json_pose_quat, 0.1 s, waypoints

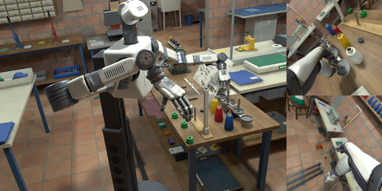R 359 -419 476, 0 -1 -100, 96 -29 0, 96, tips 15 -12 123, 21 106 124, 4 106 125, -13 107 122, -28 104 102. L 483 553 116, 0 0 -100, -31 95 0, 6, tips 15 -35 124, 24 -58 126, 6 -53 124, -10 -43 56, -22 -42 51. Base. Camera 549 -1262 976, -31 84 -44, 95 30 -10
{"right": {"position": [0.359, -0.419, 0.476], "rotation": [0.002, 0.804, 0.595, -0.002], "gripper": 0.096, "thumb": [0.015, -0.012, 0.123], "index": [0.021, 0.106, 0.124], "middle": [0.004, 0.106, 0.125], "ring": [-0.013, 0.107, 0.122], "little": [-0.028, 0.104, 0.102]}, "left": {"position": [0.483, 0.553, 0.116], "rotation": [0.002, -0.155, 0.988, 0.002], "gripper": 0.006, "thumb": [0.015, -0.035, 0.124], "index": [0.024, -0.058, 0.126], "middle": [0.006, -0.053, 0.124], "ring": [-0.010, -0.043, 0.056], "little": [-0.022, -0.042, 0.051]}, "base": [0.000, 0.000, 0.000]}

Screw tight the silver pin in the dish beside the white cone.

{"right": {"position": [0.359, -0.420, 0.475]}, "left": {"position": [0.483, 0.552, 0.117], "rotation": [0.001, -0.413, 0.911, 0.003], "gripper": 0.013, "thumb": [0.015, -0.031, 0.124], "index": [0.024, -0.062, 0.126], "middle": [0.006, -0.058, 0.124]}}
